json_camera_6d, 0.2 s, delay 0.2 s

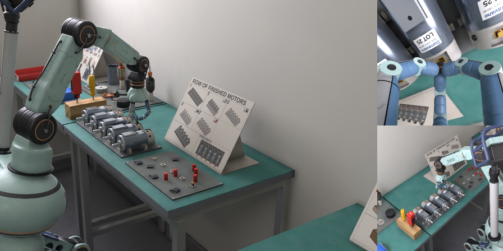R -223 -24 2352, -4 94 33, 45 -28 85, 6, tips 0 -11 133, 10 6 132, -9 5 133. Base. Camera 1722, 0 -93 -36
{"arm": {"position": [-0.223, -0.024, 2.352], "rotation": [-0.894, -0.180, 0.410, 0.446, -0.278, 0.851], "gripper": 0.006, "thumb": [0.000, -0.011, 0.133], "index": [0.010, 0.006, 0.132], "middle": [-0.009, 0.005, 0.133]}, "base": [0.000, 0.000, 0.000]}

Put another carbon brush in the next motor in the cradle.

{"arm": {"position": [-0.223, -0.013, 2.356], "rotation": [-0.893, -0.182, 0.412, 0.448, -0.275, 0.851], "gripper": 0.000, "thumb": [0.000, -0.007, 0.131], "index": [0.006, 0.003, 0.129], "middle": [-0.005, 0.000, 0.129]}, "base": [0.000, 0.000, 0.000]}
